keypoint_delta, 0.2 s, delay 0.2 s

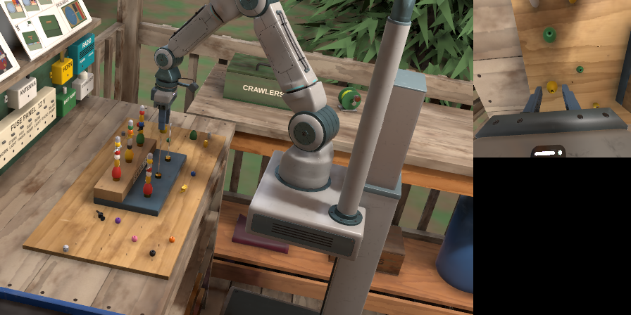R -124 821 1660, 0 100 0, -16 0 -99, 40. Base. Camera 865, 7 48 87, 99 -14 0

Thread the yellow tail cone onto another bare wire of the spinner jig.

R501513499500499501500499501 B500500500
